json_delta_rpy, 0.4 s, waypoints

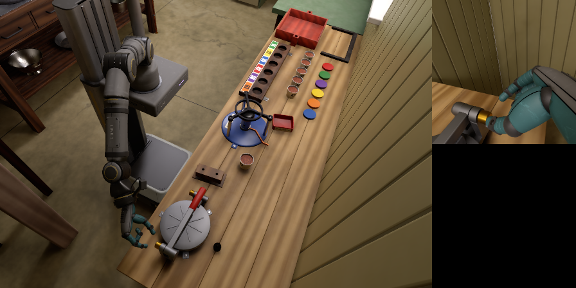R 458 -552 98, 78 3 -63, 4 -100 0, 17, tips 12 19 104, 13 60 105, 5 36 60. Base. Camera 690 -690 908, -21 54 -82, 90 44 6

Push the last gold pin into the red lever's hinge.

{"arm": {"position": {"x": -44.6, "y": -0.1, "z": 67.0}, "rotation": {"roll": 0.1, "pitch": 0.1, "yaw": 0.1}, "grip": 0.20, "thumb": {"thumb_x": 0.3, "thumb_y": 0.4, "thumb_z": 0.1}, "index": {"index_x": -0.1, "index_y": -0.5, "index_z": 0.1}, "middle": {"middle_x": -0.5, "middle_y": 0.7, "middle_z": 1.5}}}
